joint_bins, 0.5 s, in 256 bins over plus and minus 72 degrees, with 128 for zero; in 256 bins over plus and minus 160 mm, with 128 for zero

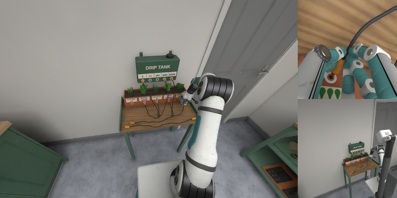R joints 27 40 84 15 55 -98, 642 -234 57, 13 18 -98, 45 86 22, 4, tips 0 -16 149, 16 -5 148, 6 1 149, -3 7 151, -23 -10 146. Torso joints 580. Base. Camera 24 174 732, 72 -10 -68, -14 -99 0

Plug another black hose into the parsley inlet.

127 130 125 129 127 128 0 128 128 128 128 128 128 128 128 128 128 128 128 128 128 128 128 128 128 128
